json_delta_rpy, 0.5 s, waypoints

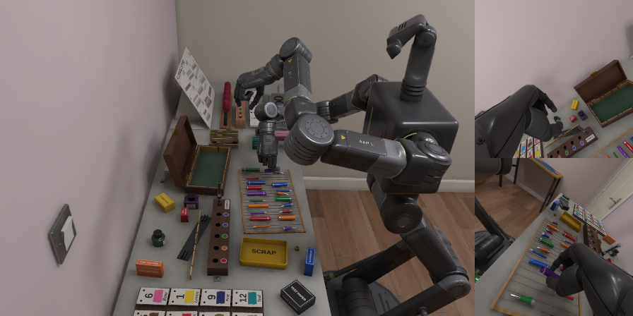R 362 -210 67, -11 4 -99, 3 100 3, 2, tips 15 34 124, 17 59 125, 6 44 64, -10 41 57, -22 41 52. L 479 -52 418, 18 -3 -98, -98 6 -18, 11, tips 15 -28 124, 15 -65 125, 6 -44 74, -10 -40 66, -21 -39 60. Base. Camera 493 1087 980, 0 -83 -56, -100 -2 2

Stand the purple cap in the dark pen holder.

{"right": {"position": {"x": 88.8, "y": 52.9, "z": 27.2}, "rotation": {"roll": -0.1, "pitch": 28.1, "yaw": -17.2}, "grip": 0.00, "thumb": {"thumb_x": 3.0, "thumb_y": 16.0, "thumb_z": -6.0}, "index": {"index_x": 1.6, "index_y": -15.2, "index_z": -5.9}, "middle": {"middle_x": 0.0, "middle_y": 0.5, "middle_z": -1.1}, "ring": {"ring_x": -1.0, "ring_y": 1.7, "ring_z": -1.6}, "little": {"little_x": 0.0, "little_y": 1.0, "little_z": -0.9}}, "left": {"position": {"x": -40.7, "y": -37.1, "z": -129.4}, "rotation": {"roll": -2.1, "pitch": -18.6, "yaw": -7.5}, "thumb": {"thumb_x": 0.4, "thumb_y": -0.6, "thumb_z": -0.2}, "index": {"index_x": -0.2, "index_y": -0.5, "index_z": 0.1}, "middle": {"middle_x": -0.1, "middle_y": 0.1, "middle_z": 0.0}, "little": {"little_x": 0.2, "little_y": 0.0, "little_z": 0.1}}}
